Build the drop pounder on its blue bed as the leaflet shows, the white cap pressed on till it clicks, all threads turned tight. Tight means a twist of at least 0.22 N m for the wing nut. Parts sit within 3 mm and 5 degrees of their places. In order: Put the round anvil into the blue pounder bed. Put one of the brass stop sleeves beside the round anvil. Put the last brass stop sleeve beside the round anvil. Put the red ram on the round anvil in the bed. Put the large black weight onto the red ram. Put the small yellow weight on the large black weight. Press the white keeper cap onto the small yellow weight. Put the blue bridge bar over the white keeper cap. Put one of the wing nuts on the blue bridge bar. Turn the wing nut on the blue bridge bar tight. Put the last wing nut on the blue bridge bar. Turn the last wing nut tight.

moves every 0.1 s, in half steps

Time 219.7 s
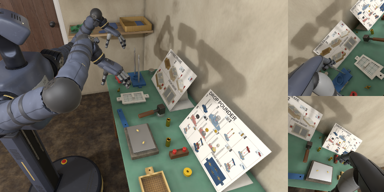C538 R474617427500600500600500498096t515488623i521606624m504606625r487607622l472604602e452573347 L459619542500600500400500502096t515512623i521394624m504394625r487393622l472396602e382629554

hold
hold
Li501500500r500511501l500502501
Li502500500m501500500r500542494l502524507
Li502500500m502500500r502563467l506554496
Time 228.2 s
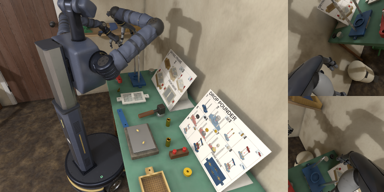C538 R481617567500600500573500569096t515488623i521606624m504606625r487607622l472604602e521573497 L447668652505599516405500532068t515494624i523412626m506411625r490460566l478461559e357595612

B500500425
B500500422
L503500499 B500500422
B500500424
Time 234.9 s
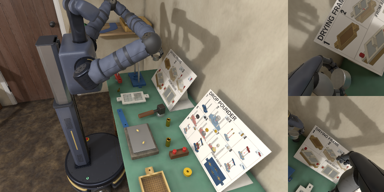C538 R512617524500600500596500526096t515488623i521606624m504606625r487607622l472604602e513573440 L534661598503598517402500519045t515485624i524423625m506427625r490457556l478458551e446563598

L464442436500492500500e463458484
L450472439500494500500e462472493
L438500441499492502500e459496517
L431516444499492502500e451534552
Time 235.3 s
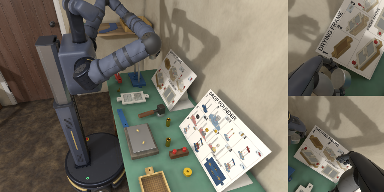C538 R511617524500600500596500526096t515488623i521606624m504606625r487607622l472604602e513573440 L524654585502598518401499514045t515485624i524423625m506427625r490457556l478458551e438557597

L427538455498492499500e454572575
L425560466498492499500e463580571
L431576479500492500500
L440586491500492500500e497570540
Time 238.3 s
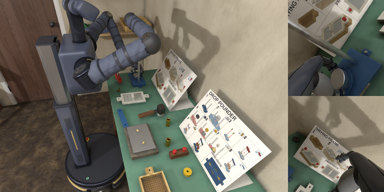C538 R511617524500600500596500526096t515488623i524605624m506606625r490540567l479538564e513573440 L494696578501598517400501501045t514485624i524424625m506427625r490457556l478458551e434594619

R502508485500502500500t500508501i500489501m500492500l500501497 L498502499t501488498i499506499m500506498
R510524461500508500500t500512501i500485501m500488500 L498500499t500501500i500501500m500501500e508492495
R516540435500514500500t500513501i500487500m500488500 L498498499t500501500i500499500m500499500e511486493
R523552416500518500500t500512500i500489500m500488500 Lt500503500i500498500m500498500e511486493
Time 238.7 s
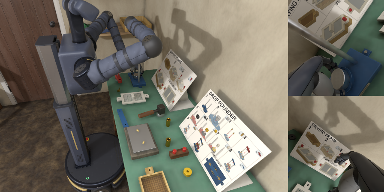C538 R513622516500600500598500521079t515499624i524591625m506595625r490540567l478539560e515575434 L494696578501599517400501501048t514487624i525422625m506425626r490457556l478458551e436593618

R526558408500518500500t500513500i500490500m500488500 Lt500503500i500496500m500496500
R524558407500518500500t500511500i500495500m500489500 Lt500507500i500492500m500489500r500501502l500501501
R523558409500520500500t500505500i500496500m500495500 Lt501507500i500491500m500487500r500502506l501502505
R525558410500520500500t500502500e495534420 Li499494500m500491500r500501505l500501504
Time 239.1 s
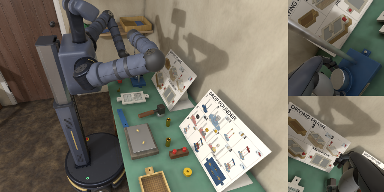C538 R518634497500600500600500507055t515512624i524582625m506582625r490540567l478539560e516583417 L494695578501599517400501501064t514494624i525414625m506415626r490459558l478460552e436592618

R526558408497520501500t501511499i499492499m500495499r500500498l501500498e491534419 L503484499t501501500r500501503l501502504
R524558407497518501500t500502500i500498500m500498500r500500499l501500500e485538418 L506460499r500500502l500501504
R524560407500518500500t500498500i500501500e478542416 L513434498500498500500r500500502l501501504
R524558407500520500500r500500501l500500501e472542415 L523414500497496501500r500500502
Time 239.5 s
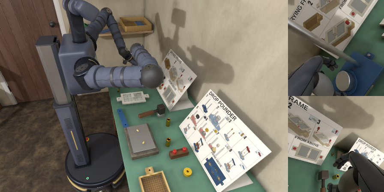C538 R524647477500600500600500493048t515516624i524578625m506580625r490540565l479539559e513592399 L495688578501599517400501501068t515495624i524412625m506411626r490459562l479461558e434585617

R524558407500520500500i500502500e466542421 L536402503497494501500r500500502e480420471
R524560407498520499500 L538400502497494501500r500500502e481418462
R526558408498520499500 L541398502496492500500r500500502e479424461
R526558408500518500500 L540398503496492500500e474442470
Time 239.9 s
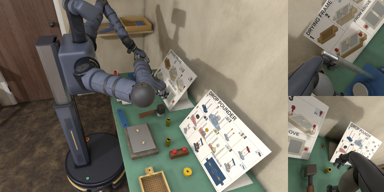C538 R529660457500600500598500478052t515513624i524580625m506580625r490540566l479539560e504601382 L503667578500599514400501496068t515495624i524412625m506411626r490459565l479461559e429568610

R526558408500518500500 L541398502496492500500e472462481
R523558409498520499500 L539400501496494500500e476474485
R523558409498520499500 L538400502496494500500e478486494
R525558410500520500500 L538400502496492500500e486486492
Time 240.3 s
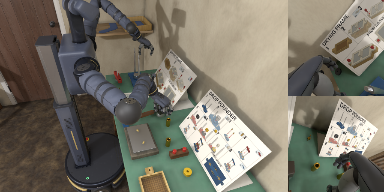C538 R534673437500600500594500465052t515513624i524580625m506580625r490540566l479539560e491608368 L512644578501599511400502491068t515495624i524412625m506411626r490459566l479461559e424562607

R526558408501520498500 L536400506494492501500e492482486
R526558408499518497500 L533398511494492501500e493478484
R522554415498516499500 L518402525496490500500e483488494
R518544432500514500500 L498412546494490499500
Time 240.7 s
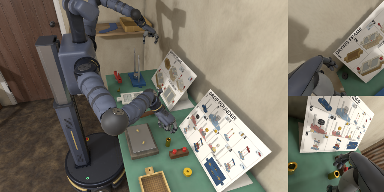C538 R539685417500600500588500453052t515513624i524580625m506580625r490540566l479539560e481612361 L518623581500600508401501484068t515495624i524412625m506411626r490459566l479461559e421559604

R511528455500510500500 L474432569493490500500
R504510482 L452460583493490500500
L437482588496492500500
L432494588496492500500
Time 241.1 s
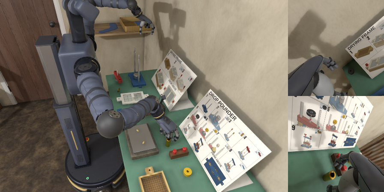C538 R541689411500600500586500449052t515513624i524580625m506580625r490540566l479539560e478613360 L510612597500600503403501478068t515495624i524412625m506411626r490459566l479461559e408566611

R500498500 L438500579497492501500
L450502563497494501500
L468502541
L486502519
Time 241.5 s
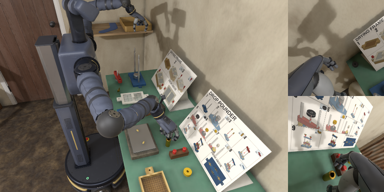C538 R541689412500600500586500449052t515513624i524580625m506580625r490540566l479539560e478613360 L499612610501600500403501474068t515495624i524412625m506411626r490459566l479461559e397579617

hold
hold
hold
R498522499
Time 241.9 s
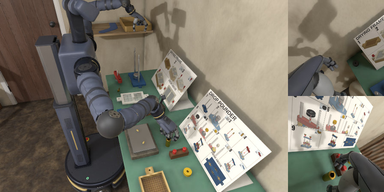C538 R541689411500600500586500449052t515513624i524580625m506580625r490540566l479539560e478613360 L499613611500600500403500474068t515495624i524412625m506411626r490459566l479461559e397580617

R498546496t500505500i500496500m500496500
R499554494i500495500m500495500
R499548497t500505500i500495500m500495500
R500528500t500504500i500495500m500495500
